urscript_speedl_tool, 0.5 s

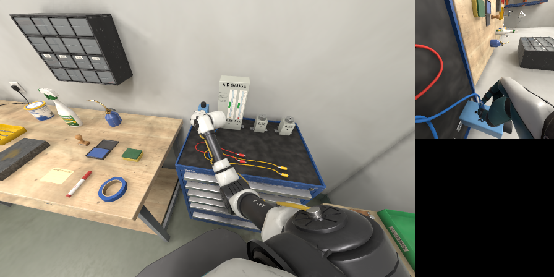R -42 498 645, 14 64 75, -98 0 18, 3, tips 14 33 124, 16 57 125, 6 44 64, -10 43 57, -22 42 52. Base. Camera 574, 0 70 72, 100 0 0

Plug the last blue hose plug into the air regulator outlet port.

speedl(in_tool([0.013, 0.001, 0.044, 0.00, 0.03, 0.00]), a=5)
rq_move(255)
set_thumb([0.000, 0.008, -0.003])
set_index([0.002, -0.008, -0.003])
set_middle([0.000, 0.002, -0.002])
set_ring([0.000, 0.000, -0.002])
set_little([0.000, 0.000, 0.000])
set_base([0.000, 0.000, 0.000])
